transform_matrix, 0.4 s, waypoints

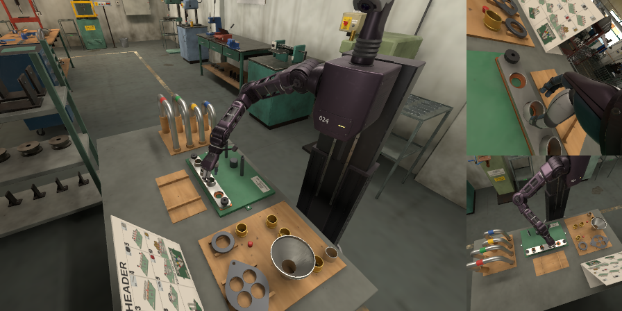R 377 -349 70, 1 -3 -100, 94 33 0, 48, tips 13 8 105, 20 69 106, 6 69 105, -8 35 49, -18 33 45. Base. Camera 785 266 741, -53 -60 -60, -76 65 1
matrix: -0.331 0.943 0.006 0.377 0.943 0.331 -0.032 -0.349 -0.033 -0.005 -0.999 0.070; gripper: 0.048; thumb: 0.013 0.008 0.105; index: 0.020 0.069 0.106; middle: 0.006 0.069 0.105; ring: -0.008 0.035 0.049; little: -0.018 0.033 0.045
base: 0.000 0.000 0.000

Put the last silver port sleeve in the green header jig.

matrix: -0.492 0.871 0.003 0.358 0.870 0.492 -0.027 -0.265 -0.025 -0.011 -1.000 0.095; gripper: 0.055; thumb: 0.013 0.005 0.105; index: 0.020 0.073 0.105; middle: 0.006 0.073 0.105; ring: -0.008 0.034 0.053; little: -0.017 0.033 0.047
